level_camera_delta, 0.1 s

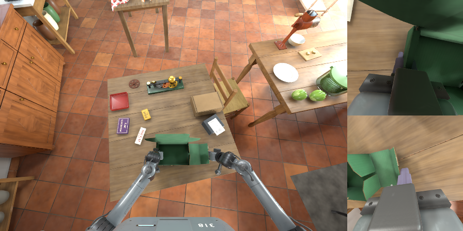R 252 925 76, -22 94 26, 97 22 1, 0. L -117 967 83, 0 97 24, 100 0 1, 13. Base. Head 0 69. Camera 986, 0 93 36, 100 0 0

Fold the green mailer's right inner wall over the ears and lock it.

R472491499499500516500 L500503500502500500491 B500500500 E501500
